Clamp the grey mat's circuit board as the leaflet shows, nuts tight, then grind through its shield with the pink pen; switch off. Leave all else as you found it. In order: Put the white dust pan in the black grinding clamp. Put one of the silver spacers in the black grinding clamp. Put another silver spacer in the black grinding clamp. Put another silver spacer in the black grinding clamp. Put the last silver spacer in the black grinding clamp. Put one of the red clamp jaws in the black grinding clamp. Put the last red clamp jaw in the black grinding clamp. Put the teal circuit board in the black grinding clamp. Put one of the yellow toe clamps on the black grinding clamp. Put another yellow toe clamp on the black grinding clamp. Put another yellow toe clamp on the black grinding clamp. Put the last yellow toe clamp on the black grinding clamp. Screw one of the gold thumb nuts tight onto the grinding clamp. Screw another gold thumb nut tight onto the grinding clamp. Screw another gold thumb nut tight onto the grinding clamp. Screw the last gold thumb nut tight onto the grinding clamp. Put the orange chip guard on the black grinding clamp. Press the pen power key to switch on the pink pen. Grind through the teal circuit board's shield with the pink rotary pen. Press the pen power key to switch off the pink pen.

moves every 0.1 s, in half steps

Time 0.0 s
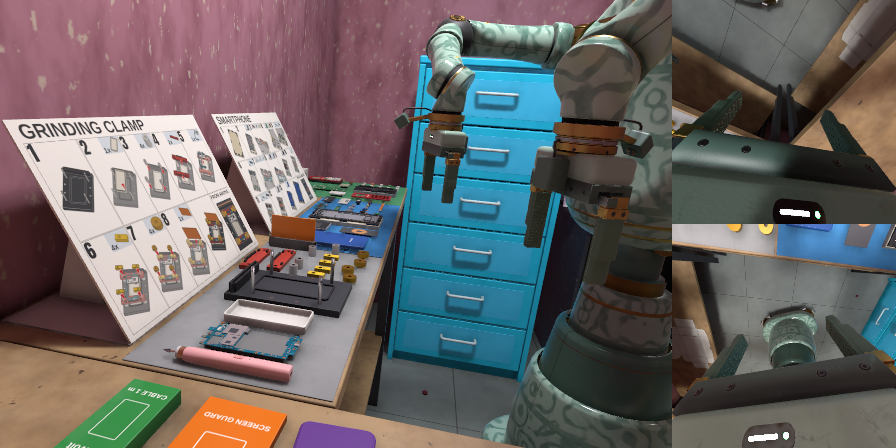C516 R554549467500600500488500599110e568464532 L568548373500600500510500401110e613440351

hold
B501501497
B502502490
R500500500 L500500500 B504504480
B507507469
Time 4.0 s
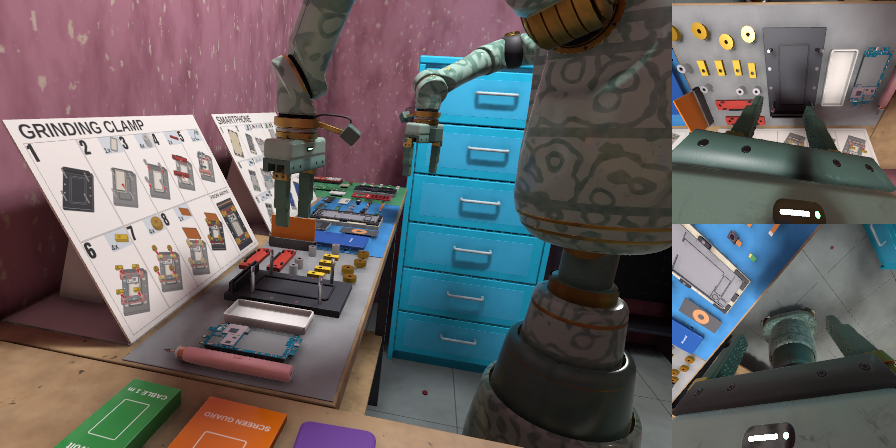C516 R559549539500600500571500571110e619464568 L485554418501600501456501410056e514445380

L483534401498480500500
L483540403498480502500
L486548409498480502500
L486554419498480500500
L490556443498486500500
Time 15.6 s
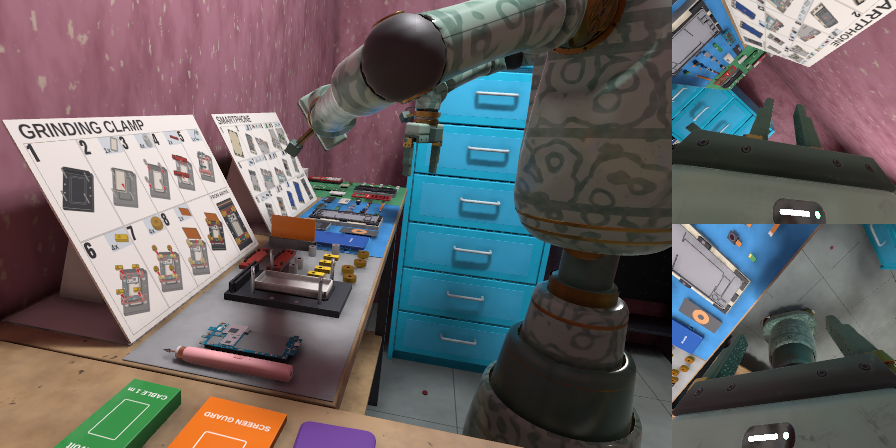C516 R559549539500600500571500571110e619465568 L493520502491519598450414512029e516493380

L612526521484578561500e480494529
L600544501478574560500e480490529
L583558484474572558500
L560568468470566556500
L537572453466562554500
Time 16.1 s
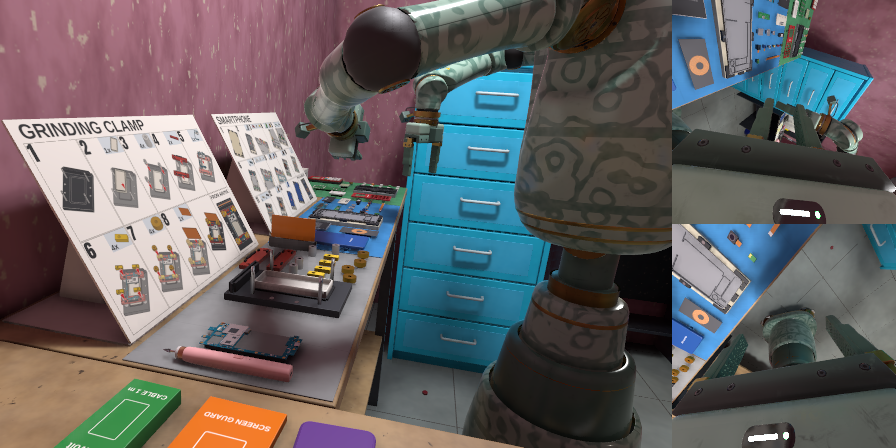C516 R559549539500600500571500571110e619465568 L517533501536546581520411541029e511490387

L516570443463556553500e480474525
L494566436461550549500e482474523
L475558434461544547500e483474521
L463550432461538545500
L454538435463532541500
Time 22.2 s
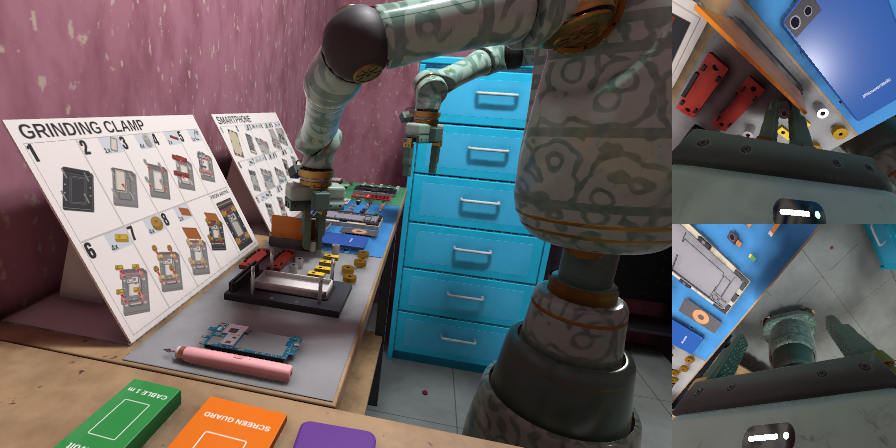C516 R559549539500600500571500571110e619465568 L492577463500600500595500532014e505487400

L479442451500530500500
L469442432500534498500
L465452420500536498500
L460462414498536500500
L460474411498536500500
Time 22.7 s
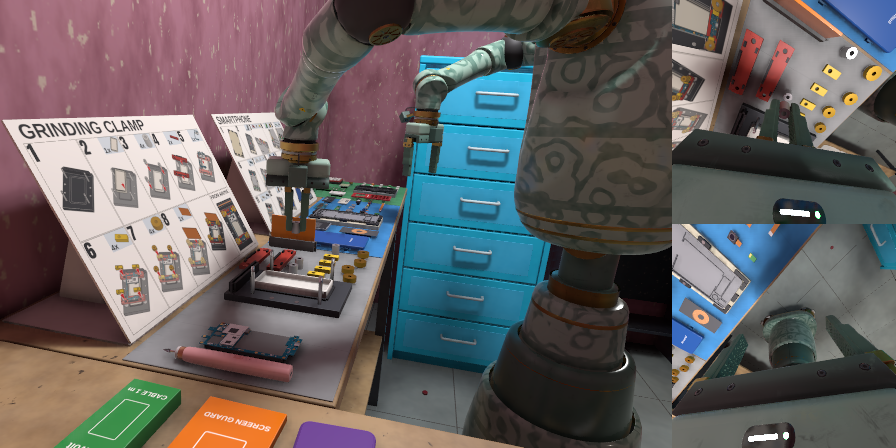C516 R559549539500600500571500571110e619465568 L484564445500600500600500501014e509476384

L460484413500536500500
L469502430500530500500
L479516451498522500500
L488520475498512500500
L495518492
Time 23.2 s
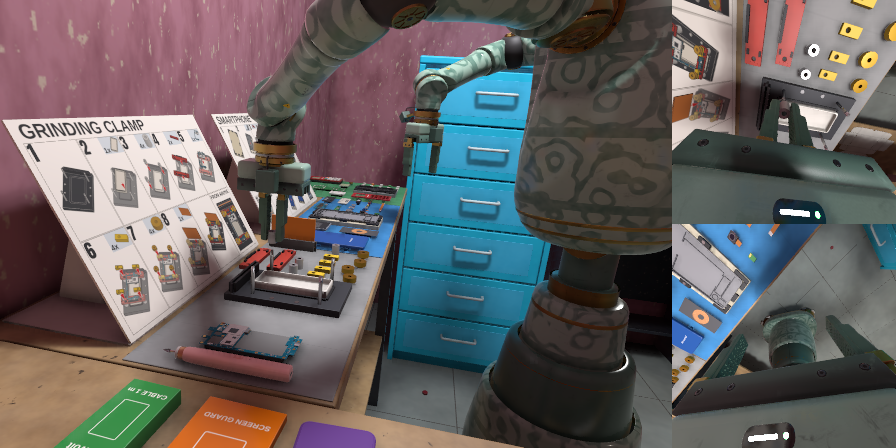C516 R559549539500600500571500571110e619465568 L476565429500600500597500477014e512474377

L502510500
hold
hold
L500500500
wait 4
L502500502
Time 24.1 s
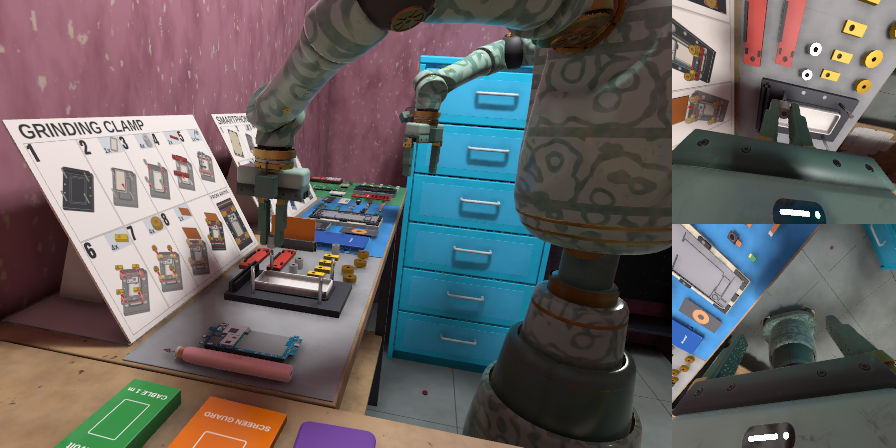C516 R559549539500600500571500571110e619465568 L476566429500600500597500477014e512475378

L502504504
L500508502
L500508500
L502508500
L502506500
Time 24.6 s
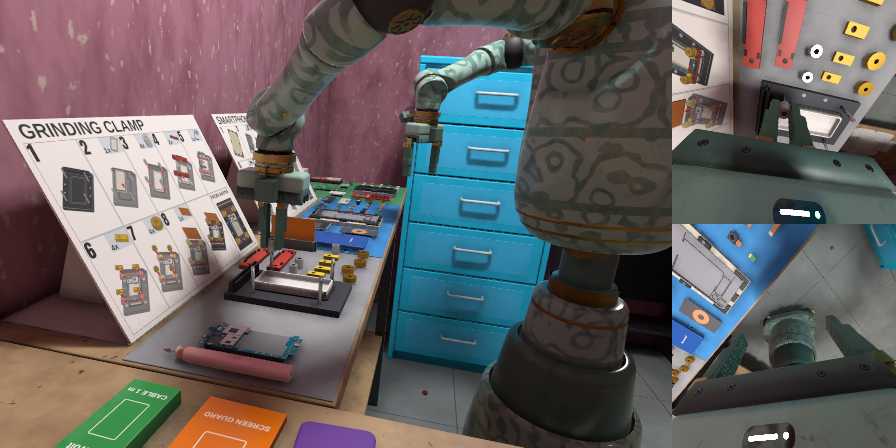C516 R559549539500600500571500571110e619465568 L476568429500600500597500477014e512475379

L500504500
hold
hold
hold
L502508500
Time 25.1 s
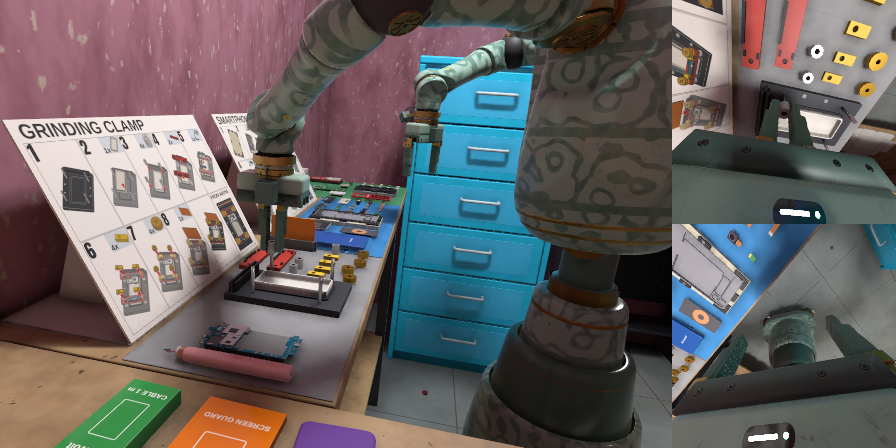C516 R559549539500600500571500571110e619465568 L476569429500600500597500477014e511476379

L502518500
L500530500
L500540500
L500532500
L500522500502500502500
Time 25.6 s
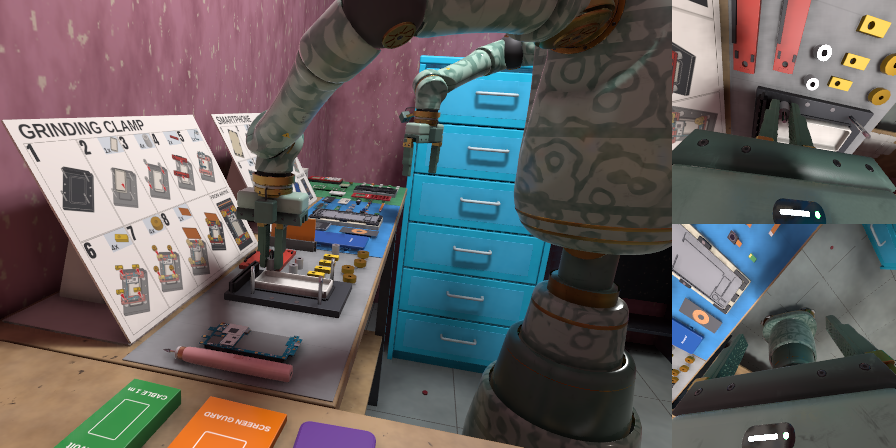C516 R559549539500600500571500571110e619465568 L476577429500600500597500477014e510479382

L500514500
L500508500
hold
hold
hold
L500500500500500500510
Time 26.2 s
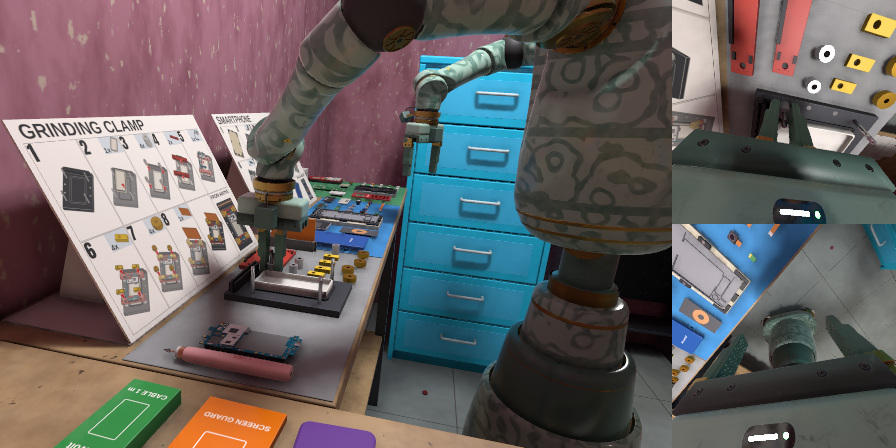C516 R559549539500600500571500571110e619465568 L476579429500600501597500477014e510480382

L500500500500500500509
hold
hold
L502490498
L502474498
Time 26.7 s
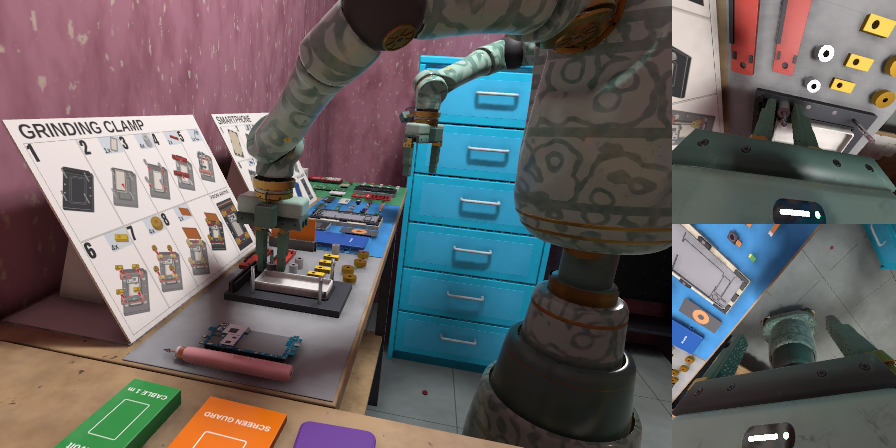C516 R559549539500600500571500571110e619465568 L476578429500600500597500477023e510479382

L502454502
L506436506500498500500
L519444515500494498500
L538470531500492498500
L543504537500492500500
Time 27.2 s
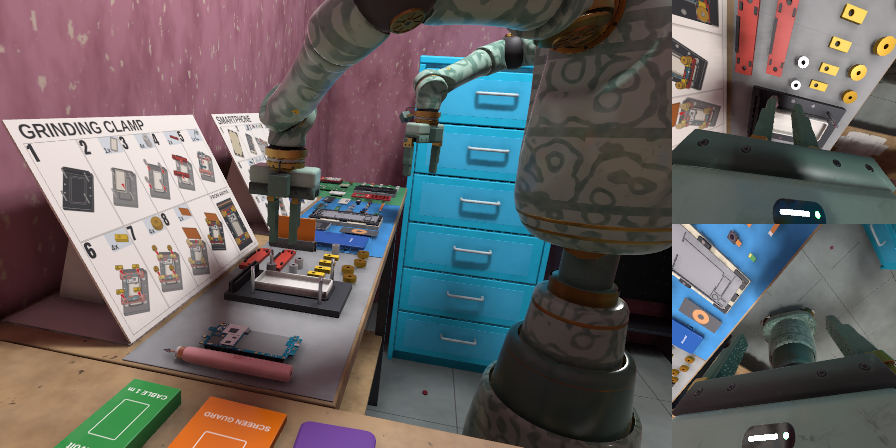C516 R559549539500600500571500571110e619465568 L481566434500600501598500481023e512475378

L534532528500492500500e488510523
L521542517
L507532508500498500500
L502518500
hold
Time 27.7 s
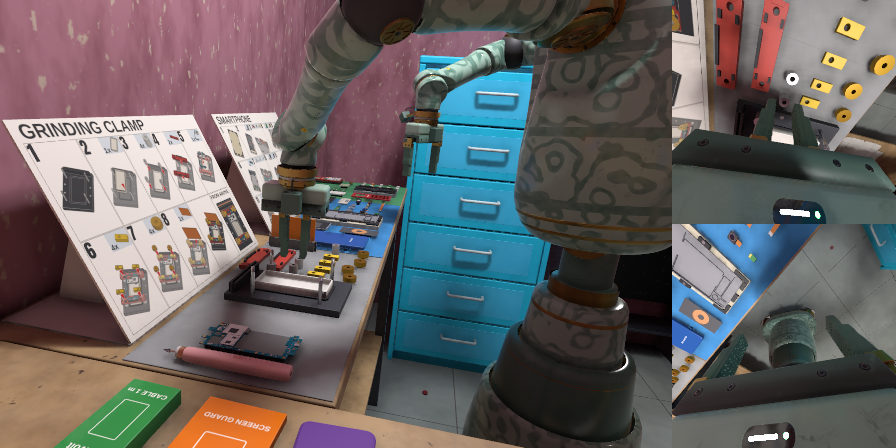C516 R559549539500600500571500571110e619465568 L485574437500600500599500484023e510478382

L502500500
hold
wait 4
L500516500
L500530500
L500530498
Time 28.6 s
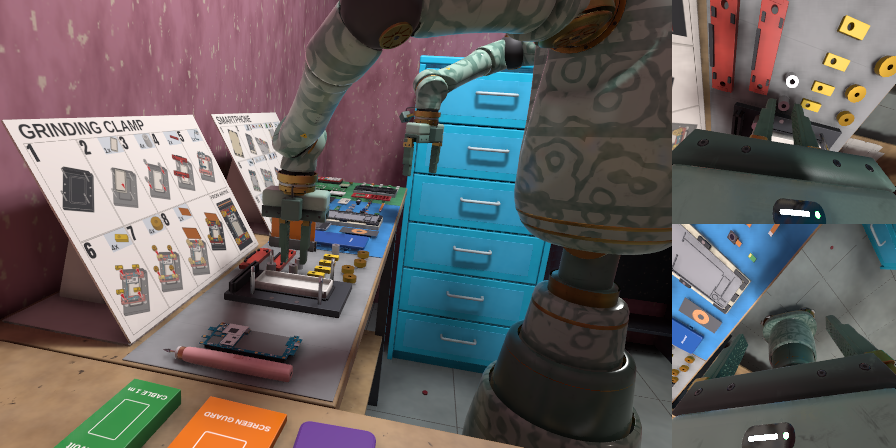C516 R559549539500600500571500571110e619465568 L485577437500600500599500484023e509479384

L502522498
L502516500
L500510500
hold
hold
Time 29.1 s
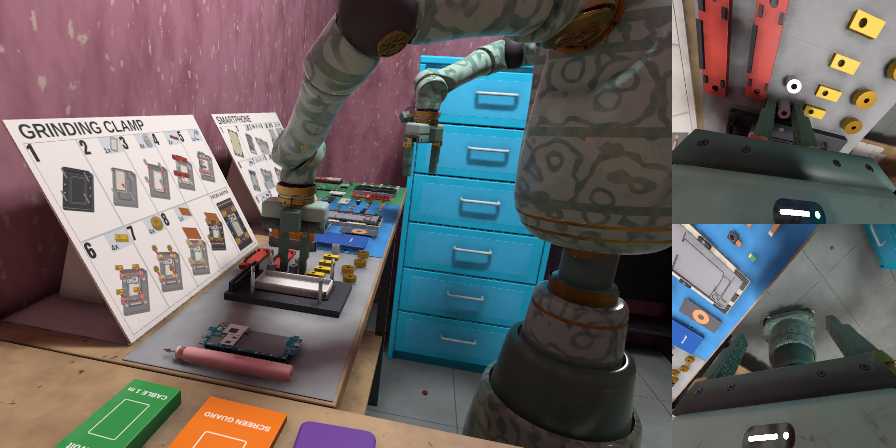C516 R559549539500600500571500571110e619465568 L485582437500600500599500484023e509481385

L502500500500500500487
hold
hold
L500498500
hold
L500498500500500500494
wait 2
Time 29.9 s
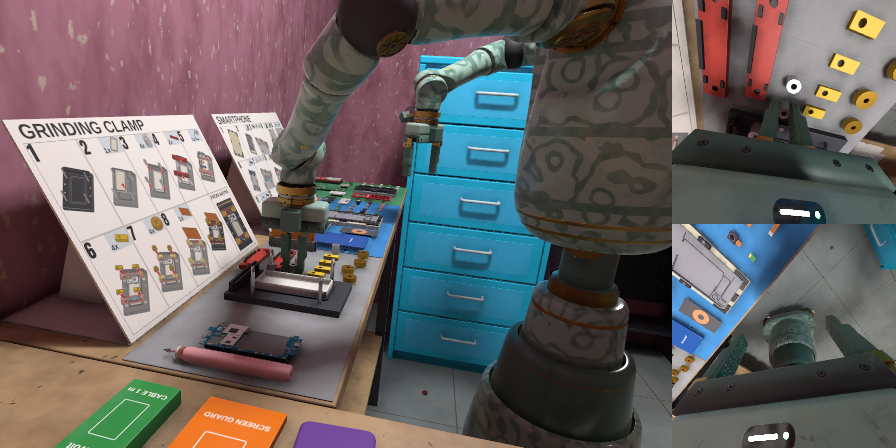C516 R559549539500600500571500571110e619465568 L485582437500600500599500484015e509481385

L500490500
L500478500
L502460498
L500444494
L491438479500502500500
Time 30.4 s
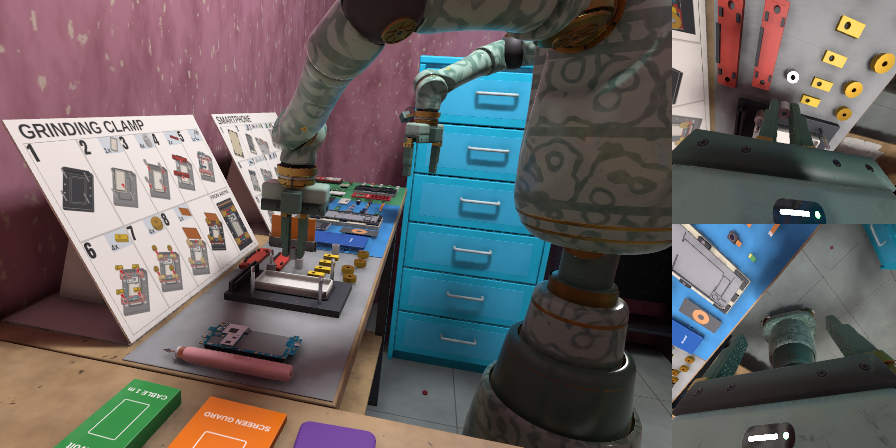C516 R559549539500600500571500571110e619465568 L485572436500600500599500484015e510478382

L481440457500504498500
L469448434500506498500
L463460420500506500500
L460476414500506500500
L460490416500506500500
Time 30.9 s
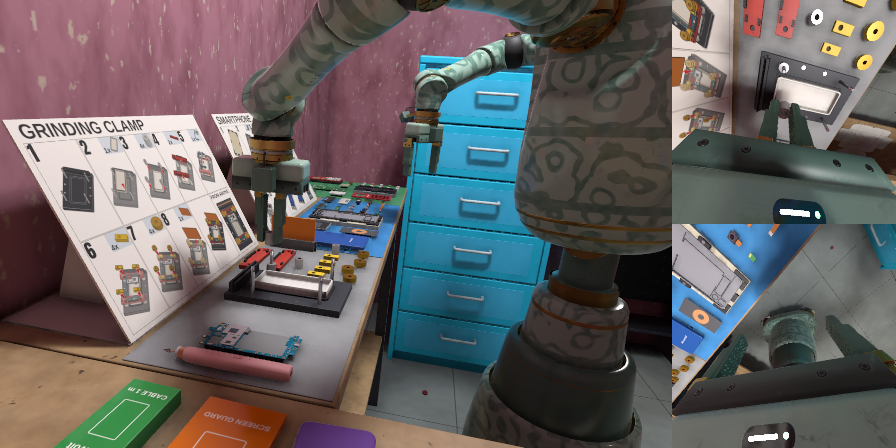C516 R559549539500600500571500571110e619465568 L475561416500600501598500479015e517471370

L469506434
L479518457498502500500
L491522479
L498518494500502502500
L500510500
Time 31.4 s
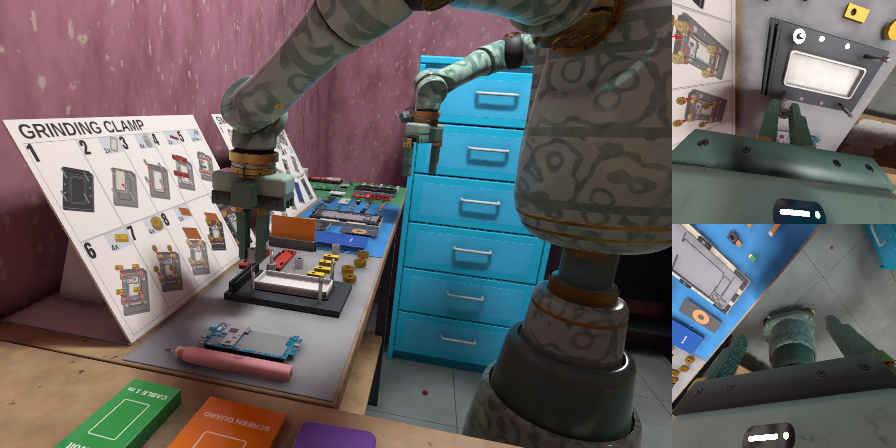C516 R559549539500600500571500571110e619465568 L471566409500600500597500476015e518471369

L502502500500500500500
hold
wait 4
L500502500
L500504500
L500508500
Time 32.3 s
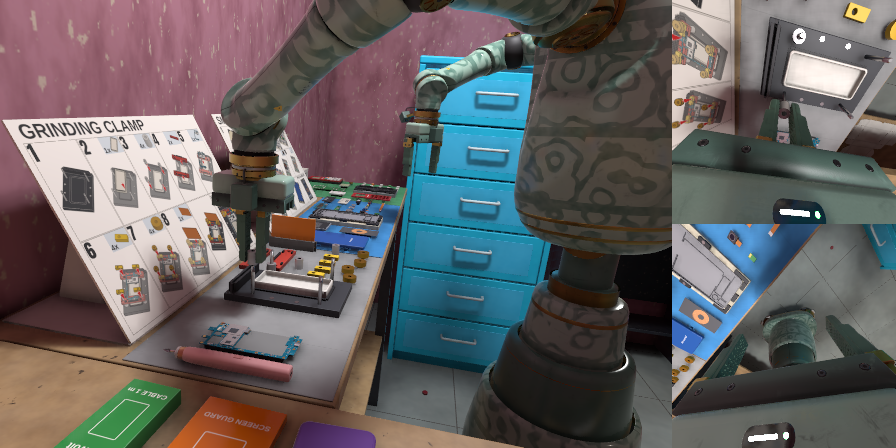C516 R559549539500600500571500571110e619465568 L471566409500600500597500477015e517471370

L502510500
L502510500
L502506500
hold
L500500500
hold
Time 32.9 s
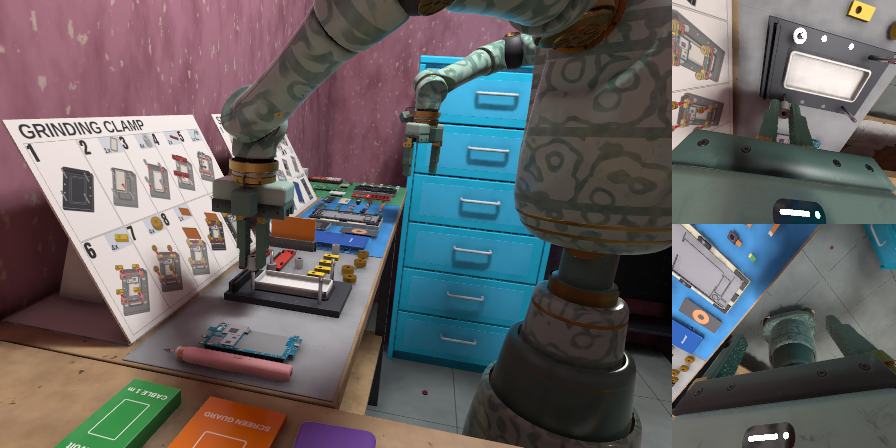C516 R559549539500600500571500571110e619465568 L471569409500600500597500477015e517472371

hold
L502510500
L502520500
L500530500
L500534500
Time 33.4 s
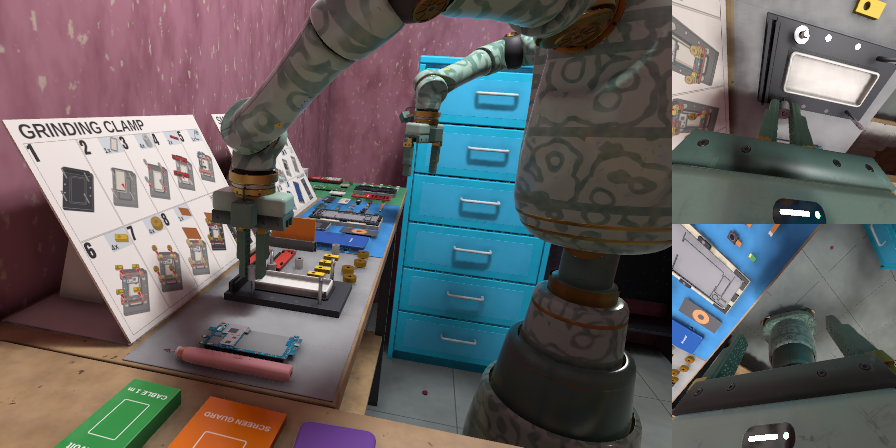C516 R559549539500600500571500571110e619465568 L471574409501600500597499477015e516473372

L500530500
L500524500
L500516500
L500508500
hold
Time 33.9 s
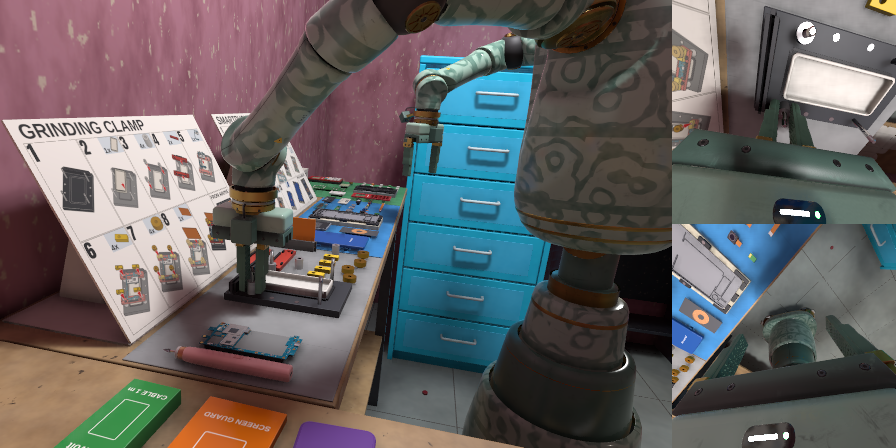C516 R559549539500600500571500571110e619465568 L471579409500600500597500477015e514476375

L500500500
hold
hold
L500500500500500500510
L500500500500500500508
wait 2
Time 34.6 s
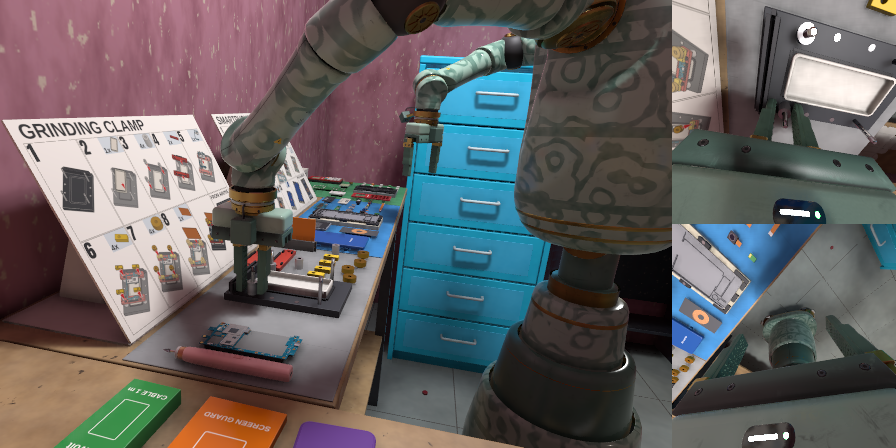C516 R559549539500600500571500571110e619465568 L471579409500600500597500477023e514476375

L502490500
L502476500
L502462506
L507452514500502500500
L517454537500506500500
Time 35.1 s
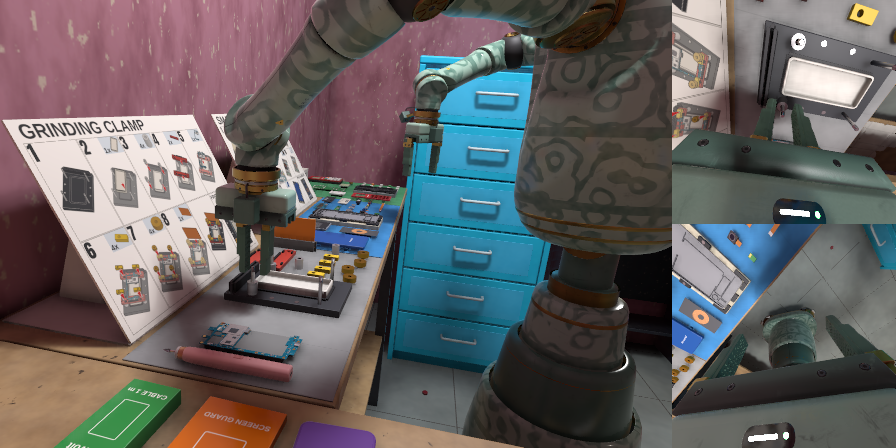C516 R559549539500600500571500571110e619465568 L472570411500600500597500475023e516473372

L529464566500510500500
L538478588500512500500
L541490595500512500500
L541500597500512500500e471512544
L541508595500512498500
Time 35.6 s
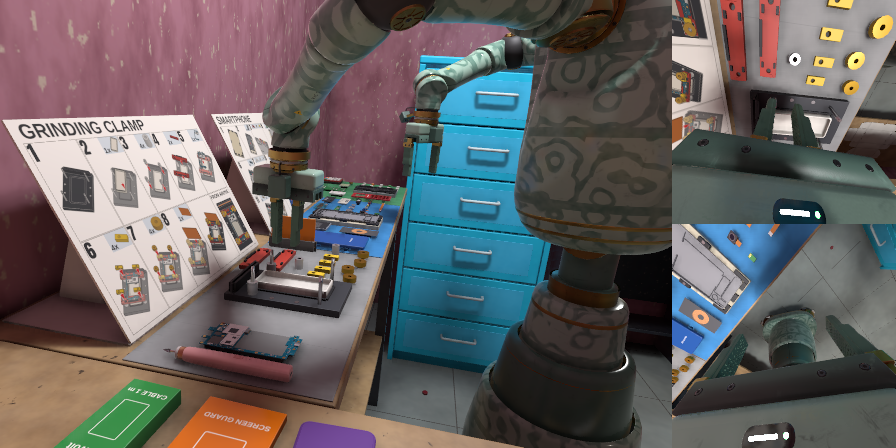C516 R559549539500600500571500571110e619465568 L482567435500600500594500465023e512474378

L533516580500512500500
L526530554500510500500
L516530531
L507524512
L502516502
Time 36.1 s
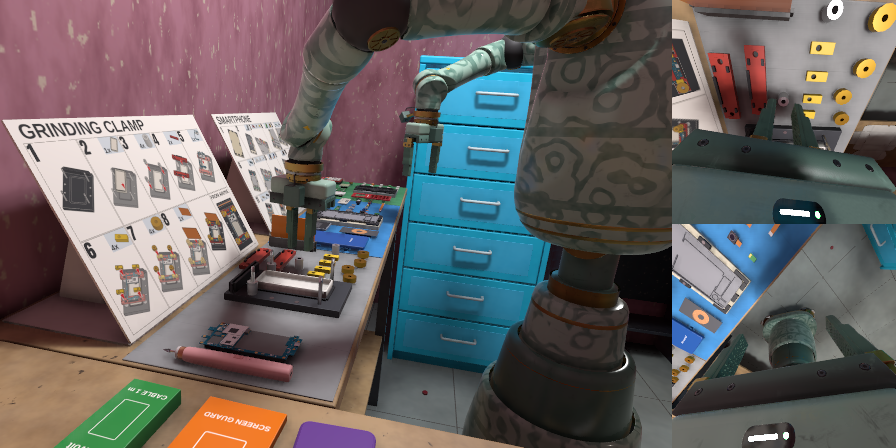C516 R559549539500600500571500571110e619465568 L487573446500600500592500460023e507479388

hold
hold
hold
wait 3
L500514498
L500530498
